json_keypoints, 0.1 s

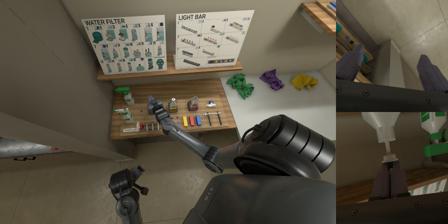R 593 -321 1068, 87 -35 -34, 37 93 0, 7. L 310 90 1077, 0 0 -100, 0 100 0, 94. Base. Head -50 65. Camera 199 -47 1815, 28 -33 -90, -77 -64 0
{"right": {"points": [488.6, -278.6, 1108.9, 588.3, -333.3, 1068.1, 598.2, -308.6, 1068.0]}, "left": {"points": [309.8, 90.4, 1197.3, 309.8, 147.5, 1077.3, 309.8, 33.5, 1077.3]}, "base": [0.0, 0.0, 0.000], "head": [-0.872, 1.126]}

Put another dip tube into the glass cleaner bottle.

{"right": {"points": [488.5, -278.6, 1100.5, 589.3, -330.1, 1059.4, 596.7, -311.6, 1059.3]}, "left": {"points": [309.8, 90.4, 1197.3, 309.8, 147.4, 1077.3, 309.8, 33.4, 1077.3]}, "base": [0.1, 0.1, 0.000]}
